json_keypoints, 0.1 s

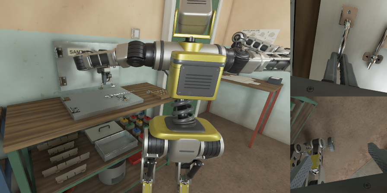R 292 -362 254, 0 0 -100, 0 -100 0, 110. L 443 468 98, 0 0 -100, -77 -64 0, 8. Base. Camera -603 198 415, 93 -4 -36, -2 -100 6
{"right": {"points": [292.5, -361.9, 374.3, 292.4, -297.0, 254.3, 292.5, -427.0, 254.4]}, "left": {"points": [443.2, 468.0, 218.3, 432.4, 459.3, 98.3, 453.6, 477.0, 98.2]}, "base": [0.0, 0.0, 0.000]}

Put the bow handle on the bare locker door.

{"right": {"points": [292.2, -361.7, 374.5, 292.2, -296.8, 254.5, 292.3, -426.8, 254.6]}, "left": {"points": [447.7, 462.6, 210.6, 439.6, 457.0, 90.6, 455.3, 469.3, 90.6]}}
